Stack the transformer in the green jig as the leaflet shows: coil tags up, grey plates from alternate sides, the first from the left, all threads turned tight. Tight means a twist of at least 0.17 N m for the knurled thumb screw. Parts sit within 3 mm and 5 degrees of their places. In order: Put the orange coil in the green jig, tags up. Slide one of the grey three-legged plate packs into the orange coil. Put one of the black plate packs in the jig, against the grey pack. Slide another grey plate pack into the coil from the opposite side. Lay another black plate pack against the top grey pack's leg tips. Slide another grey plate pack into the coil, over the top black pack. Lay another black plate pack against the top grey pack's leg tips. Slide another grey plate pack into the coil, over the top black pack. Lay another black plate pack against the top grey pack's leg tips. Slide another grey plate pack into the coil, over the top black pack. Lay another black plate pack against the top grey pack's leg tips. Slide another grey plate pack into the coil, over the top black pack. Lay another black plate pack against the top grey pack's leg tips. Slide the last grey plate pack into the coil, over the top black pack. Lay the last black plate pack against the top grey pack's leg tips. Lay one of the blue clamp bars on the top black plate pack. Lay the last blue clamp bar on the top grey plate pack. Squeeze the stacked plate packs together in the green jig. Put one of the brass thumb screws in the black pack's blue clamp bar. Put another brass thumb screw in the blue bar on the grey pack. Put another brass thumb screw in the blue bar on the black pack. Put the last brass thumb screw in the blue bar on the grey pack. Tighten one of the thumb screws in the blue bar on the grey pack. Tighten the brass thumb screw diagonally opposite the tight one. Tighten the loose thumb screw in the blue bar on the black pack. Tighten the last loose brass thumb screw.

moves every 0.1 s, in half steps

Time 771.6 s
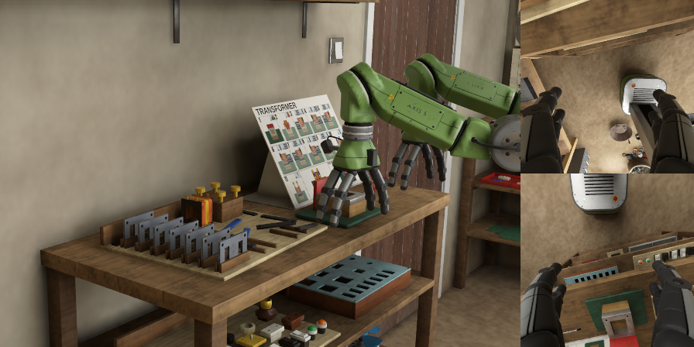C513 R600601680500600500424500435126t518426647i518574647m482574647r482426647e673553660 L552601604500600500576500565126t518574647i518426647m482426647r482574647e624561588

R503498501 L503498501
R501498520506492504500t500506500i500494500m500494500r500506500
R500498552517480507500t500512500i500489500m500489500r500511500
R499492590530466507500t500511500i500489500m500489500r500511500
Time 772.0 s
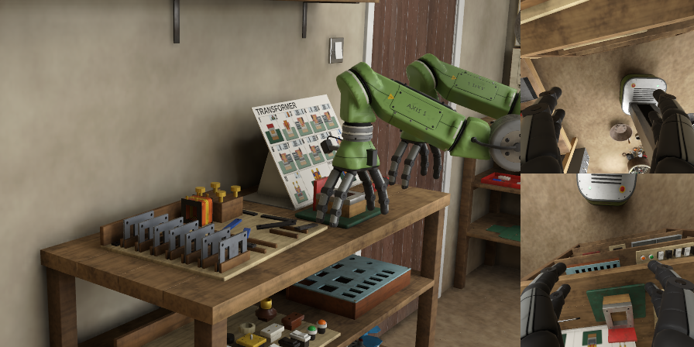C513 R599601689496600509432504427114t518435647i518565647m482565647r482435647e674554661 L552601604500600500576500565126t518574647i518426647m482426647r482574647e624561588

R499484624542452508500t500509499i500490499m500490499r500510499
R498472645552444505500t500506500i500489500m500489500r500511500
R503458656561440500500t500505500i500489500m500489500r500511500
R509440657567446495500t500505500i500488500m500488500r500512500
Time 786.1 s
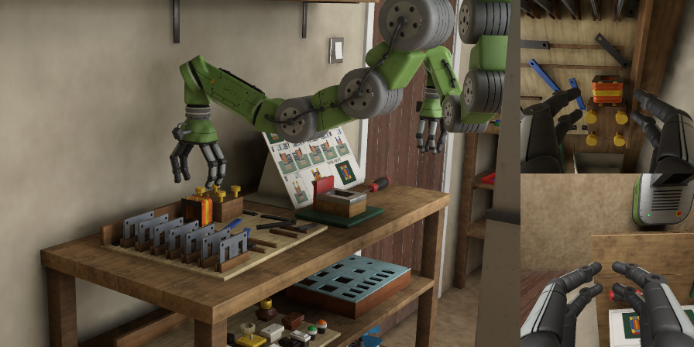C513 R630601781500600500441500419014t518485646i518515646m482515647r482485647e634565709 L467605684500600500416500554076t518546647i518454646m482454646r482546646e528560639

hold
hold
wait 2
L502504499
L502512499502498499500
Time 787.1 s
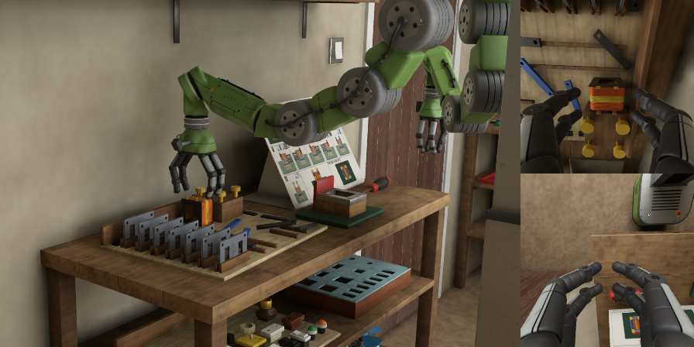C513 R630601781500600500441500419014t518485646i518515646m482515647r482485647e634565709 L467612684501600500415501552076t518546647i518454646m482454646r482546646e528562639

L501532497
L501526497
L502518499
L502510499
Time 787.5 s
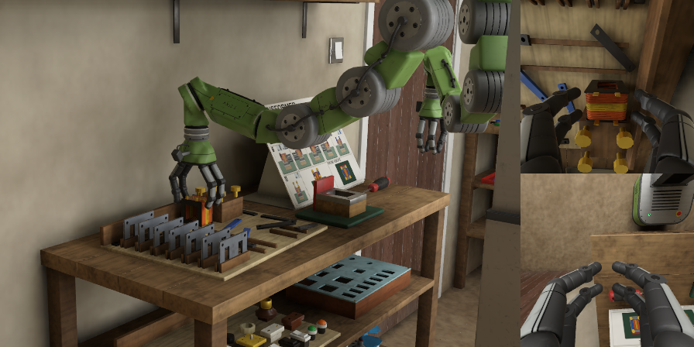C513 R630601781500600500441500419014t518485646i518515646m482515647r482485647e634565709 L466618684500600500415500552076t518546647i518454646m482454646r482546646e529563639

hold
hold
hold
L501500497t500495500i500505500m500505500r500495500
hold
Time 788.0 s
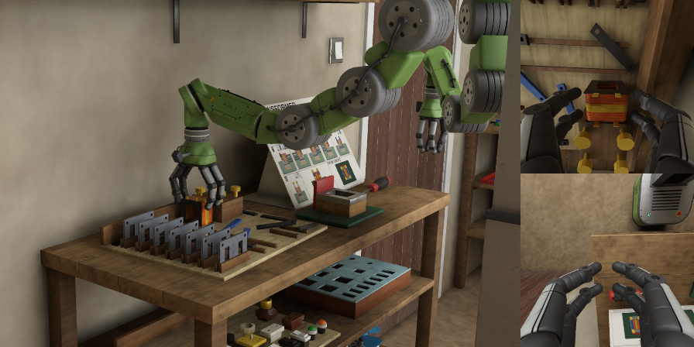C513 R630601781500600500441500419014t518485646i518515646m482515647r482485647e634565709 L467618684500600500415500552072t518543647i518456646m482456646r482544646e529564638

Lt500495500i500505500m500505500r500495500
Lt500495500i500505500m500505500r500495500
Lt500495500i500505500m500505500r500495500
Lt500495500i500505500m500505500r500495500
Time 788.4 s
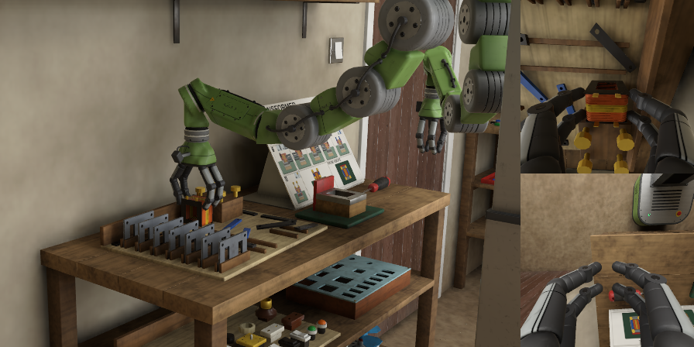C513 R630601781500600500441500419014t518485646i518515646m482515647r482485647e634565709 L467618684500600500415500552061t518537647i518461646m482461646r482538646e529564638

Lt500495500i500500501m500505500r500495500
Lt500499500i500501500m500501500r500499500
Lt500487498i500519497m500518497r500482497
Lt500475493i500537489m500536490r500465490
Lt500467488i500548481m500547481r500454481
Li500546481
hold
Lr500456482
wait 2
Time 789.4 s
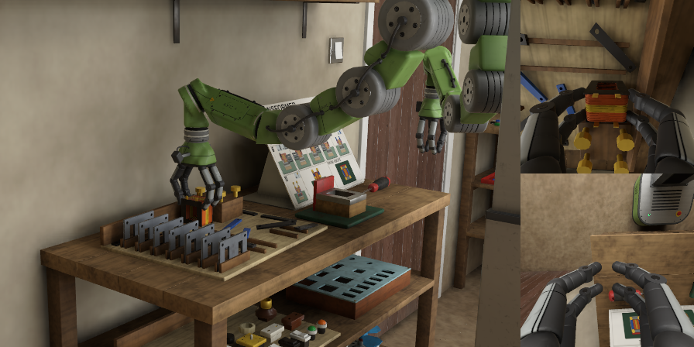C513 R630601781500600500441500419014t518485646i518515646m482515647r482485647e634565709 L466619684500600500415500552055t518534646i518463646m482464646r482535646e529564638

L501488497
L501478497
L502462499
L504448498
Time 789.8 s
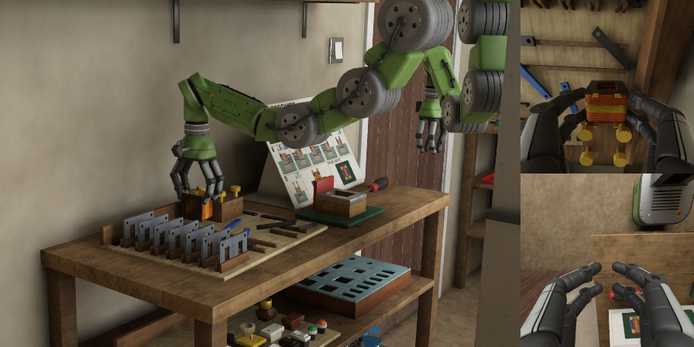C513 R630601781500600500441500419014t518485646i518515646m482515647r482485647e634565709 L467614684500600500415500552055t518534646i518463646m482464646r482535646e529563639

L505428497
L510416497
L521412498
L536414500500502500500
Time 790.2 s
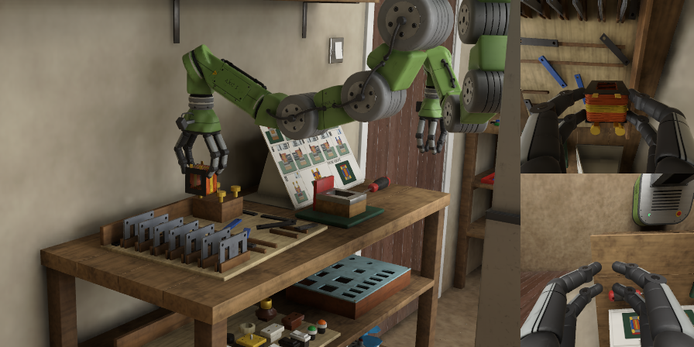C513 R630601781500600500441500419014t518485646i518515646m482515647r482485647e634565709 L470597684500600500415500553055t518534646i518463646m482464646r482535646e529558639

L554422499
L573436498499502498500
L589456499
L598472499499502498500
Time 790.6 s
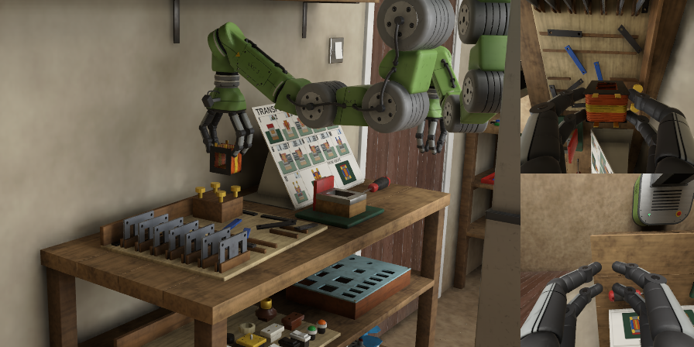C513 R630601781500600500441500419014t518485646i518515646m482515647r482485647e634565709 L487585684499600501416499554055t518534646i518463646m482464646r482535646e539552636

L603488499
L605500502499502498500
L604508505498504496500
L603512508
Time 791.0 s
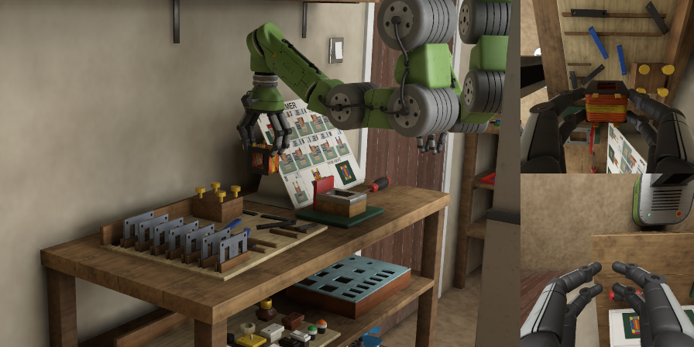C513 R630601781500600500441500419014t518485646i518515646m482515647r482485647e634565709 L509586685499600500417499556055t518534646i518463646m482464646r482535646e554551630

L603516512499502498500e554498474
L604516519e547500478
L600516525499502498500e537506490
L596518534e528508502
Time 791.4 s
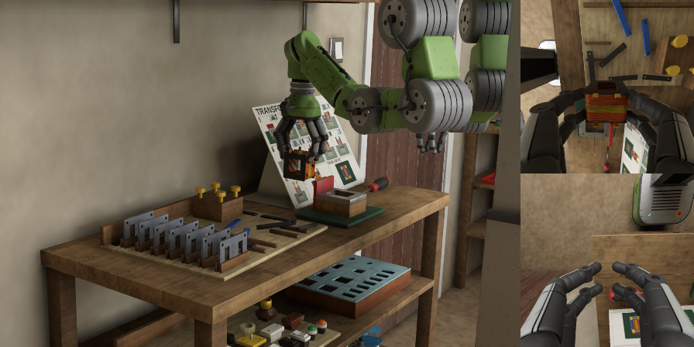C513 R630601781500600500441500419014t518485646i518515646m482515647r482485647e634565709 L531590690499600500418499557055t518534646i518463646m482464646r482535646e565553626

L589520546501504497500e522506511
L584522554
L578520561501502497500
L572520566
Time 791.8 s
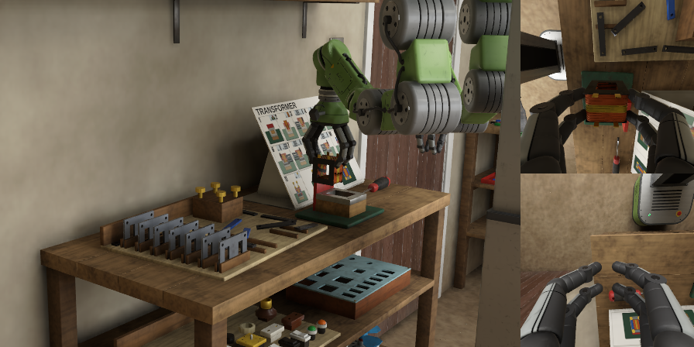C513 R630601781500600500441500419014t518485646i518515646m482515647r482485647e634565709 L549596703500600500419500558055t518534646i518463646m482464646r482535646e569554631

L563518562502502499500
L552514552
L537508537502502499500
L523502522
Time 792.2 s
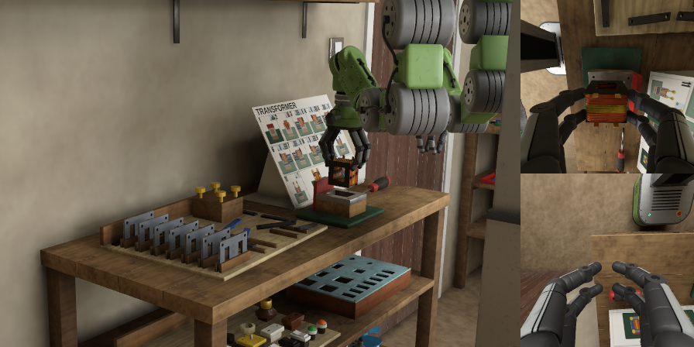C513 R630601781500600500441500419014t518485646i518515646m482515647r482485647e634565709 L559599714500600499419501559055t518534646i518463646m482464646r482535646e571555640

L512498510
hold
hold
hold
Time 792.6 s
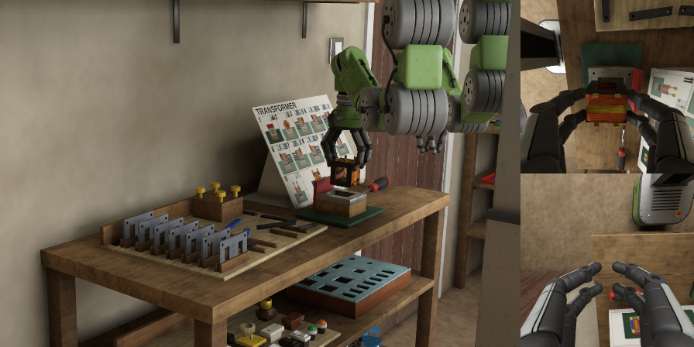C513 R630601781500600500441500419014t518485646i518515646m482515647r482485647e634565709 L560599715500600500419500559055t518534646i518463646m482464646r482535646e572555641

hold
L499498498
L497500499
L496504500
L496508500
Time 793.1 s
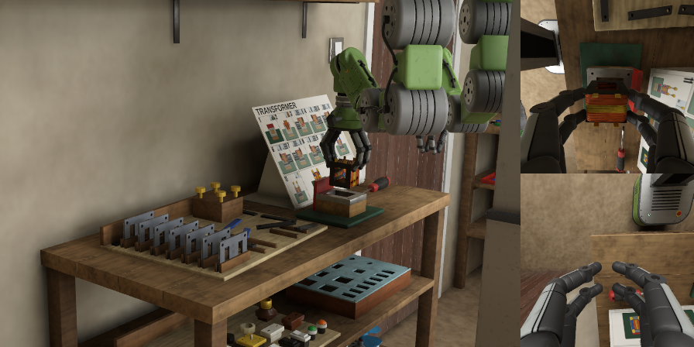C513 R630601781500600500441500419014t518485646i518515646m482515647r482485647e634565709 L559601716500600500419500559055t518534646i518463646m482464646r482535646e571555641

L496508500500502500500
L494508501
L496506500
L498500501502500499500
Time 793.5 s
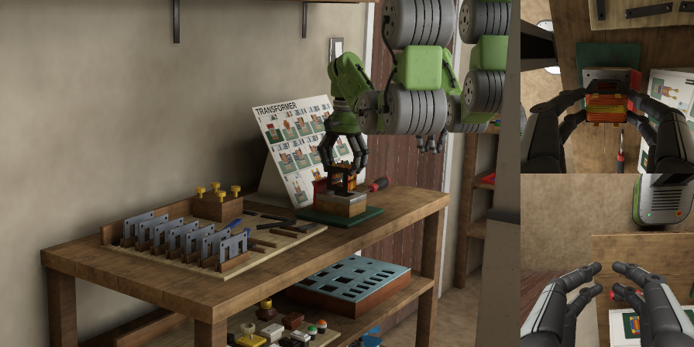C513 R630601781500600500441500419014t518485646i518515646m482515647r482485647e634565709 L558603716501600499420501560055t518534646i518463646m482464646r482535646e571556642

hold
L501496497
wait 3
L500496496
L500498496
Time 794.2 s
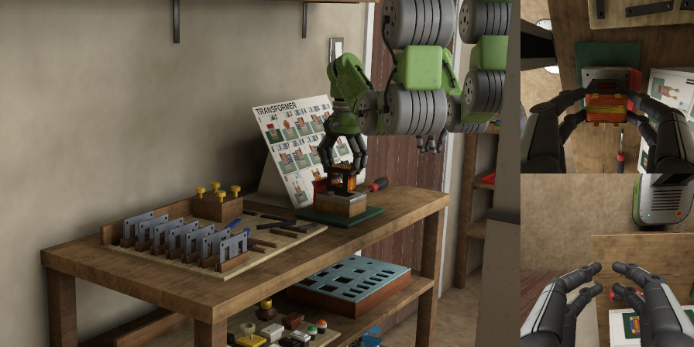C513 R630601781500600500441500419014t518485646i518515646m482515647r482485647e634565709 L558604717501600500420501560055t518534646i518463646m482464646r482535646e571557642

L500502496
L500504496
L500506496
L501506497
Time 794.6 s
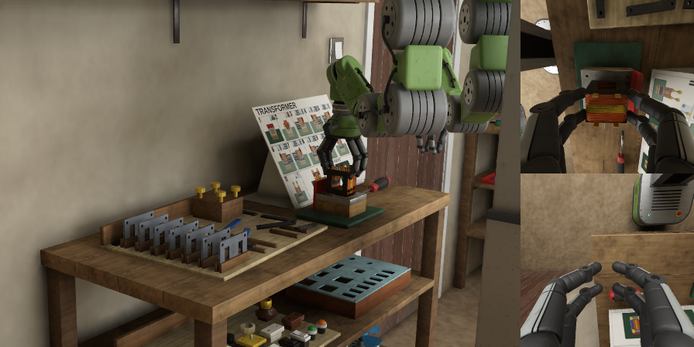C513 R630601781500600500441500419014t518485646i518515646m482515647r482485647e634565709 L558606716501600500420501560055t518534646i518463646m482464646r482535646e571558641

L501508497
L501506497
L500506496
L500506496
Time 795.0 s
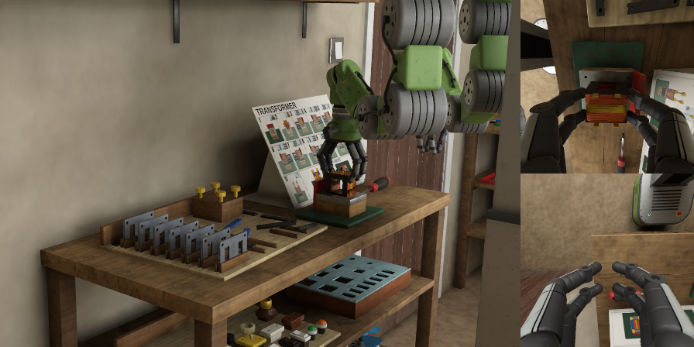C513 R630601781500600500441500419014t518485646i518515646m482515647r482485647e634565709 L558608716501600500420501560055t518534646i518463646m482464646r482535646e571559641

L501506497
L499504498
hold
L500498496
hold
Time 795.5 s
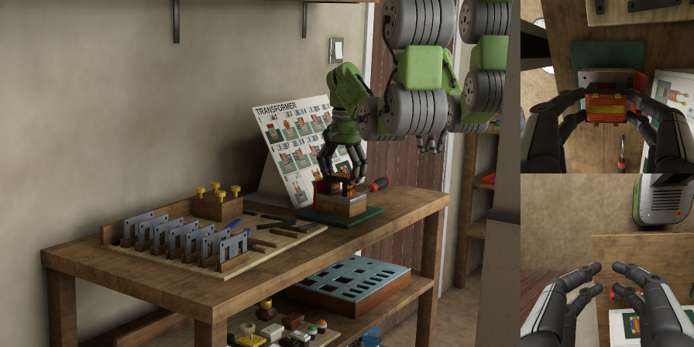C513 R630601781500600500441500419014t518485646i518515646m482515647r482485647e634565709 L558609716501600500420501560055t518534646i518463646m482464646r482535646e571560641

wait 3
L501500497t500484496i500525494m500525494r500476494
Lt500499500i500501500m500501500r500499500
Lt500501500i500499500m500499500r500501500
Lt500501500i500499500m500499500r500501500
Lt500501500i500499500m500499500r500501500
Lt500502500i500498500m500498500r500502500
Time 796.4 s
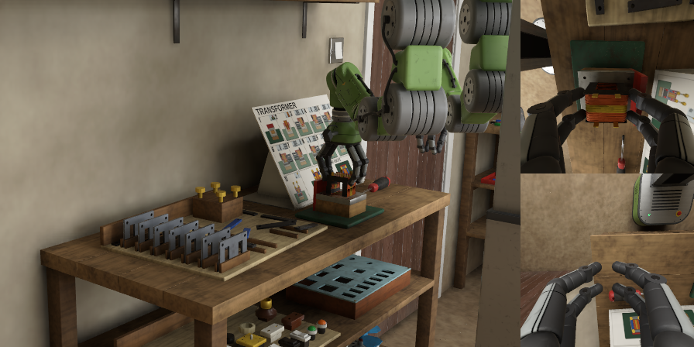C513 R630601781500600500441500419014t518485646i518515646m482515647r482485647e634565709 L558610716501600500420501560061t518537646i518460646m482461646r482538646e571560641

Lt500506500i500495500m500495500r500506500
Lr500505500
Lt500503500i500499500m500498500
Lt500502500
Lm500501500
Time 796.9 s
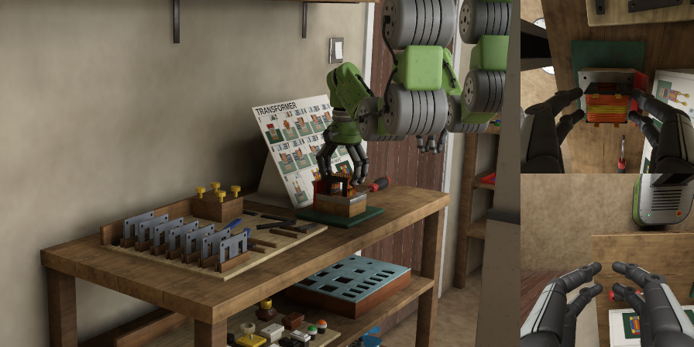C513 R630601781500600500441500419014t518485646i518515646m482515647r482485647e634565709 L558610716501600500420501560069t518541646i518457646m482457646r482542646e571560641

L499496498
L499488498t500502500
L500478496
L500472496
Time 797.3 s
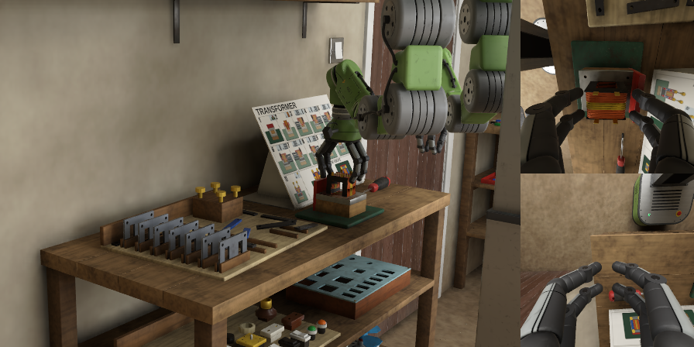C513 R630601781500600500441500419014t518485646i518515646m482515647r482485647e634565709 L558607716501600500420501560070t518543646i518457647m482457646r482542646e571558641

L501470497t500500501
L501472497t500499500
L501480497t500499500
L501488497
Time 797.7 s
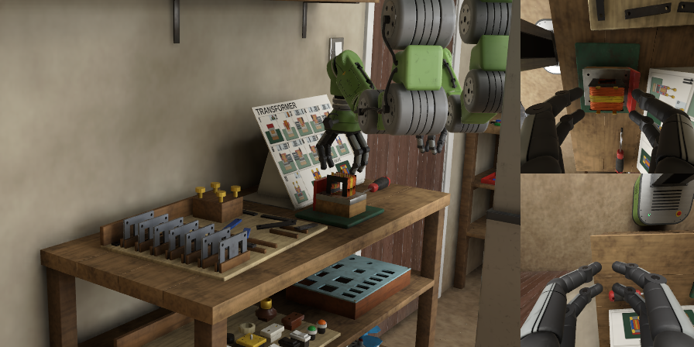C513 R630601781500600500441500419014t518485646i518515646m482515647r482485647e634565709 L558602716501600500420501560069t518542647i518457647m482457646r482543646e571556642

hold
hold
hold
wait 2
L491494491t500494500i500506500m500506500r500494500
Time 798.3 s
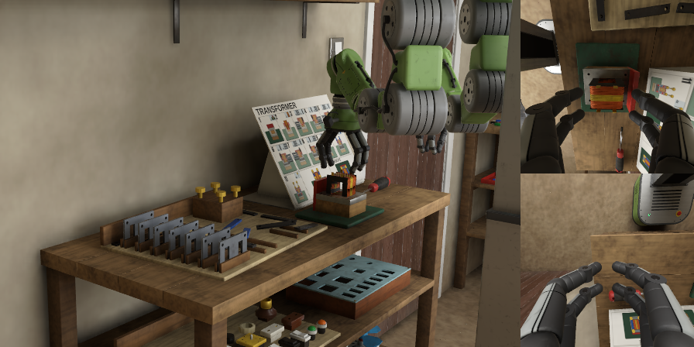C513 R630601781500600500441500419014t518485646i518515646m482515647r482485647e634565709 L558601716501600500420501560069t518542647i518457647m482457646r482543646e571555642

L478488484t500489500i500511500m500511500r500489500
L459484474t500488500i500512500m500512500r500488500
L443482464t500488500i500512500m500512500r500488500
L426484452t500488500i500512500m500512500r500488500
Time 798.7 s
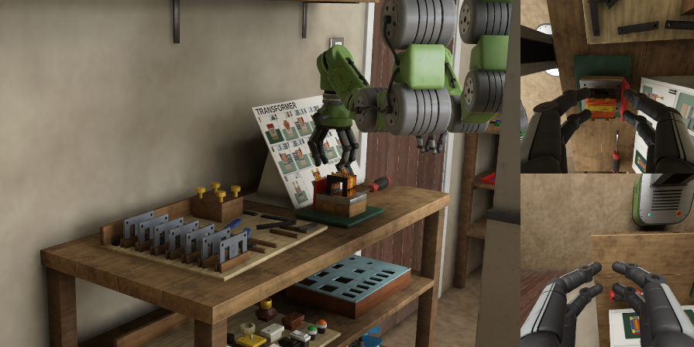C513 R630601781500600500441500419014t518485646i518515646m482515647r482485647e634565709 L549598711501600500420501560043t518529647i518470647m482470647r482530646e568554639

L414488447498498501500t500488500i500512500m500512500r500488500
L408492444t500493500i500512500m500512500r500488500
L408496444501498502500t500495500i500505500m500505500r500495500
L408500444501498502500t500497500i500504500m500504500r500496500
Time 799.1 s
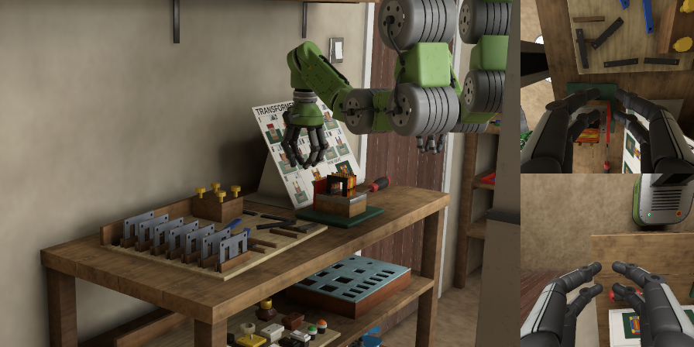C513 R630601781500600500441500419014t518485646i518515646m482515647r482485647e634565709 L532596701501600500419501559020t518518647i518482647m482482647r482518647e562555633

L407502442t500493498i500509497m500508497r500492497
L410502443498498501500t500499500i500502500m500502500r500498500e471498488
L408502444e468498490
L408504444e464502491
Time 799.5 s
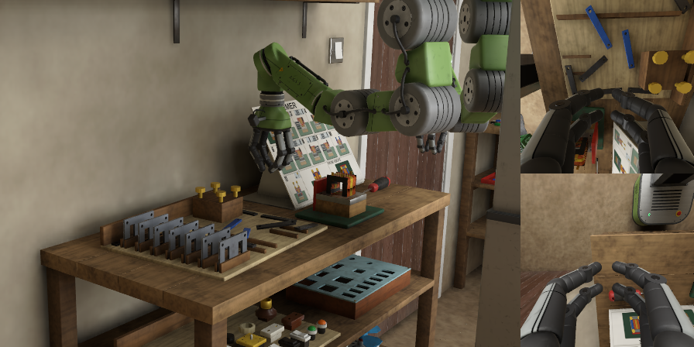C513 R630601781500600500441500419014t518485646i518515646m482515647r482485647e634565709 L509597688501600500418501558012t518514646i518486646m482486646r482514646e556555630

L407504442499498503500
L408504444
L408506444
L408506444501498502500
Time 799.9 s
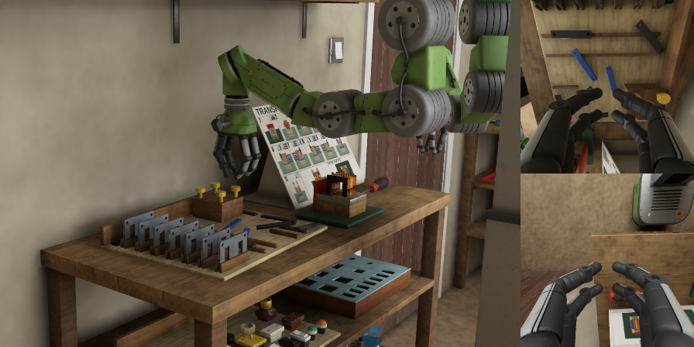C513 R630601781500600500441500419014t518485646i518515646m482515647r482485647e634565709 L488599675501600500418501557014t518515647i518485647m482485647r482515646e546555629

L408506444
L408508444
L409508445499498503500
L409510445
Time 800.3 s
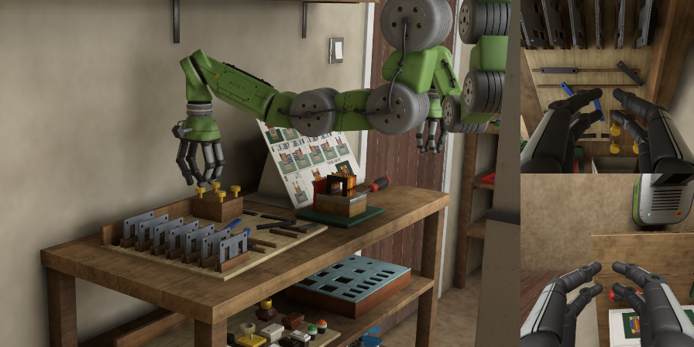C513 R630601781500600500441500419014t518485646i518515646m482515647r482485647e634565709 L468601663501600500417501556014t518515647i518485647m482485647r482515646e533554627

L409512445
L411516445500498504500
L414518447
L425520455
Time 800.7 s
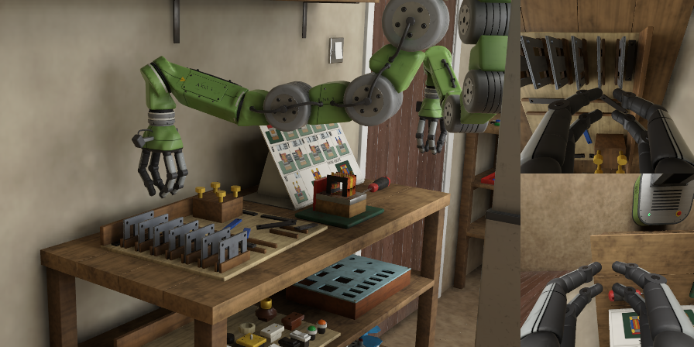C513 R630601781500600500441500419014t518485646i518515646m482515647r482485647e634565709 L448605651501600500417501555014t518515647i518485647m482485647r482515646e519551625

L438522462
Re499498503 L458520474e465494493
L475514486502498504500
L490506494
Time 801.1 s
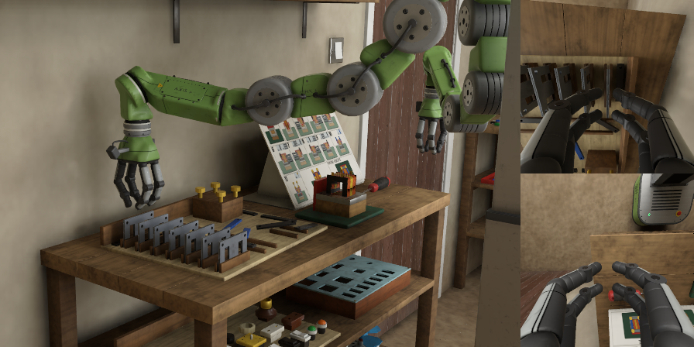C513 R630601781500600500441500419014t518485646i518515646m482515647r482485647e634565709 L437609645501600500416500555014t518515647i518485647m482485647r482515646e511548623

L499500498499500503500
hold
hold
hold
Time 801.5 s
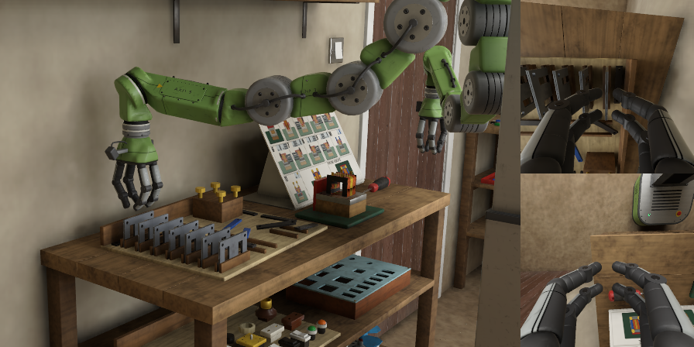C513 R630601781500600500441500419014t518485646i518515646m482515647r482485647e634565709 L437609645500600500416500555014t518515647i518485647m482485647r482515646e511548623

hold
L502498499
hold
L503498501
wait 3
L502500499
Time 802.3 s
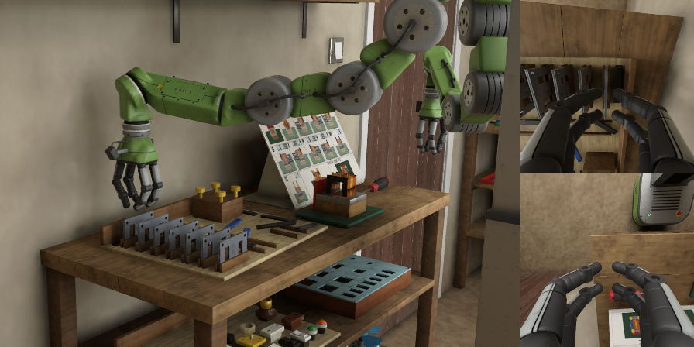C513 R630601781500600500441500419014t518485646i518515646m482515647r482485647e634565709 L437609645500600500416500555014t518515647i518485647m482485647r482515646e511548623

L504504498
L504510500500498500500
L504514500
L504520500
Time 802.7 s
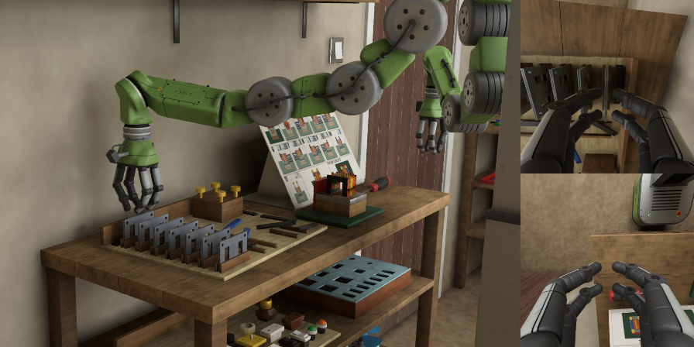C513 R630601781500600500441500419014t518485646i518515646m482515647r482485647e634565709 L437612646500600500416500554014t518515647i518485647m482485647r482515646e511549623

L504522500
L502520499502500499500
L502516499
L502512499
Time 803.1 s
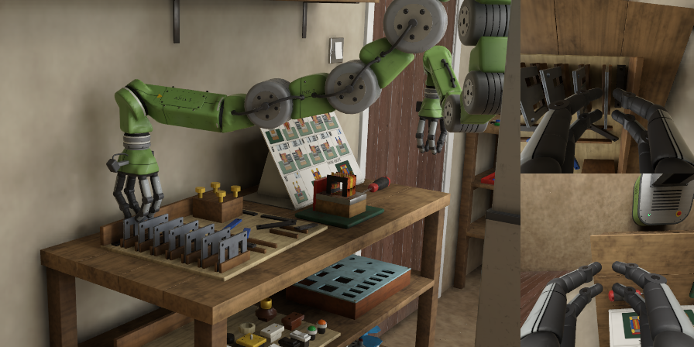C513 R630601781500600500441500419014t518485646i518515646m482515647r482485647e634565709 L437616646500600500416500554014t518515647i518485647m482485647r482515646e511550623

L504508498
hold
hold
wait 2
Lt500495500i500505500m500505500r500496500
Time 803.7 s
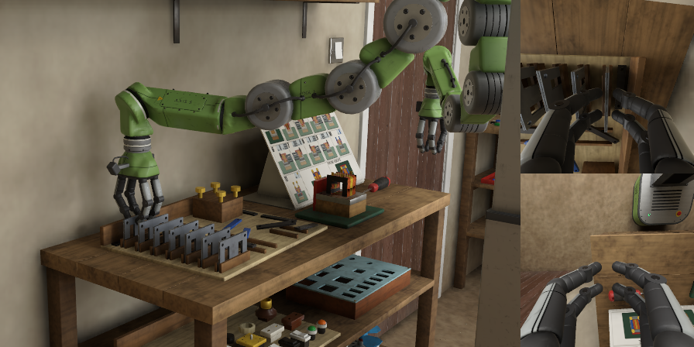C513 R630601781500600500441500419014t518485646i518515646m482515647r482485647e634565709 L437618646500600500416500554014t518515647i518485647m482485647r482515646e511550623

hold
Lt500495500i500505500m500505500r500495500
Lt500495500i500505500m500505500r500495500
Lt500495500i500505500m500505500r500495500
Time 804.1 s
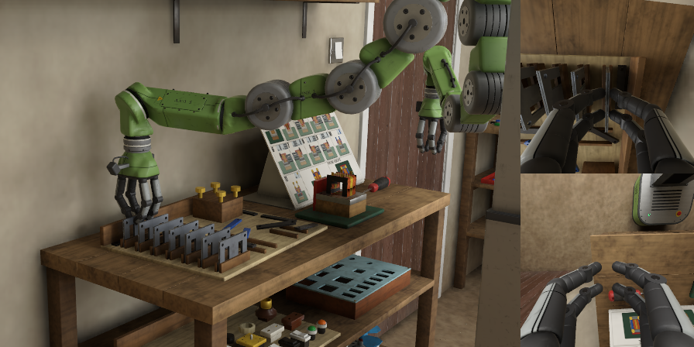C513 R630601781500600500441500419014t518485646i518515646m482515647r482485647e634565709 L437618646500600500416500554004t518510647i518490647m482490647r482511646e511550623

Lt500500499i500501500m500501500r500495500
Lt500493497i500511495m500511495r500491496
Lt500480489i500528483m500528483r500474484
Lt500471481i500541470m500540470r500461471
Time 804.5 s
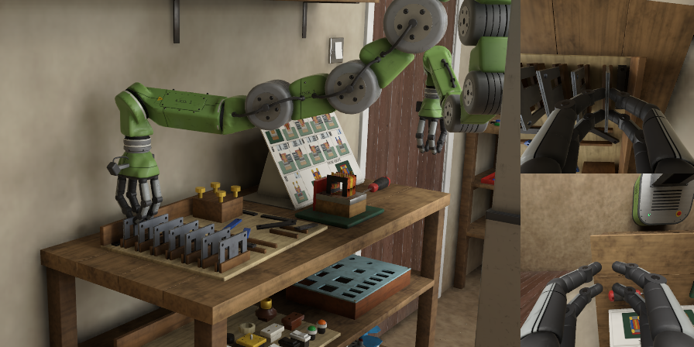C513 R630601781500600500441500419014t518485646i518515646m482515647r482485647e634565709 L437618646500600500416500554000t518507646i518492646m482492646r482507646e511550623

Lt500469479i500543467m500543467r500459468
Lt500470480r500460469
Lm500542468
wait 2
L502490499
L502480499
